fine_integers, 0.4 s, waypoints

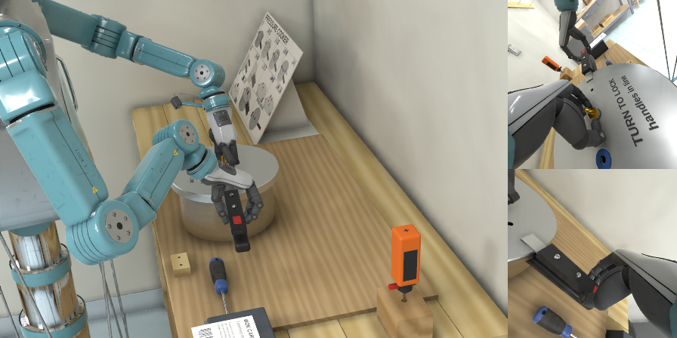R 401 -159 158, 0 0 -100, 98 -18 0, 27, tips 15 24 125, 21 65 125, 4 66 125. L 450 80 144, 0 1 -100, -8 100 1, 14, tips 17 -27 106, 17 -67 108, 7 -44 74. Base. Camera 34 -1503 994, 26 85 -46, 94 -33 -7
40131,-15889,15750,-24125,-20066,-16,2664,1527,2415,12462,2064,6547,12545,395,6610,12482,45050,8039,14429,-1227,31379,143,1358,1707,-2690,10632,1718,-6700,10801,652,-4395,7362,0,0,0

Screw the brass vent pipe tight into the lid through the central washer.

40123,-15897,15745,-24136,-20071,-16,1183,1767,4427,11957,2031,5068,12069,393,6168,12322,44922,8111,14531,-12612,28810,-5,1350,1703,-2706,10683,1684,-6701,10800,652,-4372,7331,-2,0,-1
